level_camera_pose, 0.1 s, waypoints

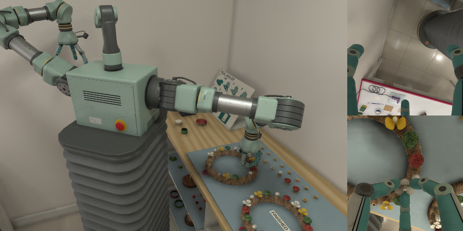R 333 742 891, 0 100 0, 31 0 -95, 20, tips 0 -18 146, 15 8 145, -15 9 145. L -508 340 1203, 0 100 0, 94 0 -34, 142, tips 0 82 147, 71 -41 147, -71 -41 147. Base. Camera 1657, 0 48 88, 100 1 0
R583685473500600500531500405020t500500500i500500500m500500500 L373585551500600500594500466142t500500500i500500500m500500500 B500500500

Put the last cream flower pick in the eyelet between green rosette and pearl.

R580686466500600500530500405005t500502498i496498498m504498498
